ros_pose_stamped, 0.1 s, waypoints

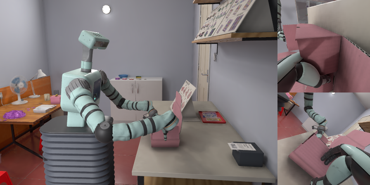R 513 -206 113, 2 34 -94, 6 94 34, 45, tips 12 11 105, 18 68 105, 3 67 105. L 525 104 26, 68 0 -73, 0 100 0, 0, tips 10 -34 104, 18 -44 105, 2 -44 105. Base. Camera 433 -1316 573, -5 98 -20, 100 5 -2
right_pose: {position: {x: 0.5130, y: -0.2057, z: 0.1133}, orientation: {x: 0.033, y: 0.984, z: 0.173, w: 0.004}}
right_gripper: {position: 0.0449}
right_thumb: {thumb_x: 0.0124, thumb_y: 0.0105, thumb_z: 0.1047}
right_index: {index_x: 0.0180, index_y: 0.0685, index_z: 0.1054}
right_middle: {middle_x: 0.0032, middle_y: 0.0675, middle_z: 0.1051}
left_pose: {position: {x: 0.5248, y: 0.1039, z: 0.0256}, orientation: {x: -0.002, y: 0.930, z: -0.001, w: 0.367}}
left_gripper: {position: 0.0000}
left_thumb: {thumb_x: 0.0105, thumb_y: -0.0344, thumb_z: 0.1041}
left_index: {index_x: 0.0175, index_y: -0.0441, index_z: 0.1047}
left_middle: {middle_x: 0.0024, middle_y: -0.0437, middle_z: 0.1049}
base: {forward: 0.0000, left: 0.0000, turn_left: 0.000}

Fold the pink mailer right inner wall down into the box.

right_pose: {position: {x: 0.5130, y: -0.1474, z: 0.1188}, orientation: {x: 0.030, y: 0.981, z: 0.190, w: 0.007}}
right_gripper: {position: 0.0450}
right_thumb: {thumb_x: 0.0125, thumb_y: 0.0110, thumb_z: 0.1048}
right_index: {index_x: 0.0180, index_y: 0.0685, index_z: 0.1057}
right_middle: {middle_x: 0.0025, middle_y: 0.0680, middle_z: 0.1053}
left_pose: {position: {x: 0.5241, y: 0.1051, z: 0.0199}, orientation: {x: 0.000, y: 0.929, z: -0.001, w: 0.371}}
left_thumb: {thumb_x: 0.0168, thumb_y: -0.0633, thumb_z: 0.0882}
left_index: {index_x: 0.0167, index_y: -0.0270, index_z: 0.0958}
left_middle: {middle_x: 0.0040, middle_y: -0.0341, middle_z: 0.1001}
base: {forward: 0.0002, left: 0.0008, turn_left: 0.000}
